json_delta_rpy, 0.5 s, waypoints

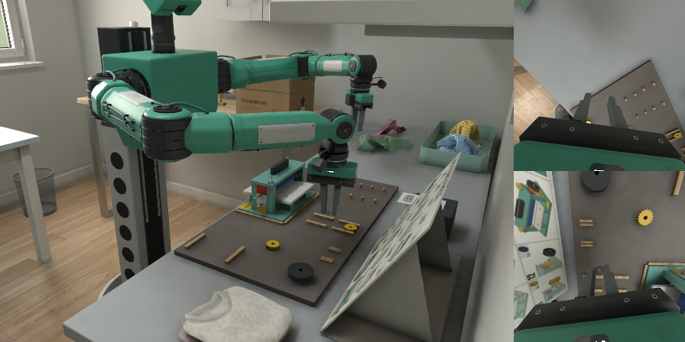R 693 -143 106, 1 0 -100, -98 -19 -1, 17. L 585 376 185, 0 -1 -100, 70 -71 0, 32. Base. Camera 998 -1008 546, -48 80 -36, 86 51 1

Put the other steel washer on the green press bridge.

{"right": {"position": {"x": -107.4, "y": 108.3, "z": 48.0}, "rotation": {"roll": 0.6, "pitch": 0.6, "yaw": 36.4}, "grip": 0.00}, "left": {"position": {"x": 0.3, "y": 0.2, "z": -0.3}}}
